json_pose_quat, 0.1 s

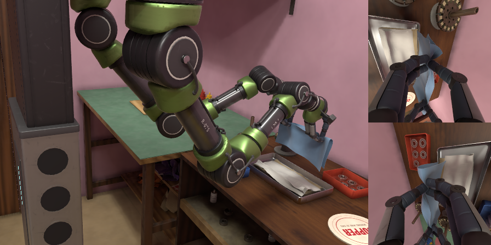R 760 -99 999, 43 0 -90, -90 0 -43, 0, tips 0 -13 143, 12 0 143, -12 -2 145. L 768 57 1006, 43 0 -90, 90 0 43, 0, tips 0 5 145, 12 -9 146, -12 -9 147. Base. Camera -225 -844 1445, 48 81 -35, 87 -49 6
{"right": {"position": [0.760, -0.099, 0.999], "rotation": [0.155, -0.688, 0.691, -0.158], "gripper": 0.000, "thumb": [0.000, -0.013, 0.143], "index": [0.012, 0.000, 0.143], "middle": [-0.012, -0.002, 0.145]}, "left": {"position": [0.768, 0.057, 1.006], "rotation": [0.157, 0.691, 0.688, 0.156], "gripper": 0.000, "thumb": [0.000, 0.005, 0.145], "index": [0.012, -0.009, 0.146], "middle": [-0.012, -0.009, 0.147]}, "base": [0.000, 0.000, 0.000]}

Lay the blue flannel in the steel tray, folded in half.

{"right": {"position": [0.787, -0.099, 0.982], "rotation": [0.166, -0.685, 0.690, -0.164], "thumb": [0.000, 0.000, 0.137], "index": [0.012, -0.007, 0.139], "middle": [-0.012, -0.016, 0.137]}, "left": {"position": [0.795, 0.057, 0.988], "rotation": [0.163, 0.690, 0.685, 0.166], "thumb": [0.000, -0.014, 0.133], "index": [0.012, 0.005, 0.139], "middle": [-0.012, 0.009, 0.138]}}
